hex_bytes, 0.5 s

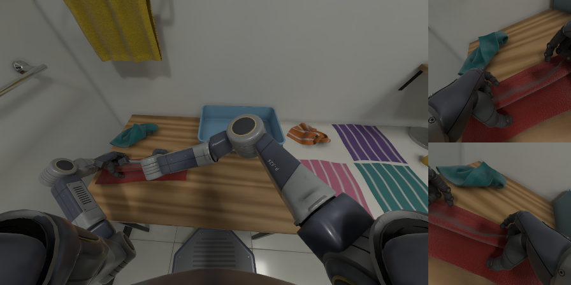R -265 597 328, -27 96 0, -4 -1 100, 51, tips 15 2 124, 15 92 125, 7 44 74, -10 40 66, -22 39 60. L -414 597 316, 27 96 3, 8 1 -100, 50, tips 15 -3 124, 15 -91 125, 6 -43 74, -10 -40 66, -21 -39 59. Base. Head 0 52. Camera 616, 0 79 61, 100 0 0

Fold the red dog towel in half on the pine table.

80083A80180080080068B7FE7CD8077FF8287FB8008008008008008008008008008017C380680080080068D7FF82D8007F07E6803800800800800800800800800800800800800800800
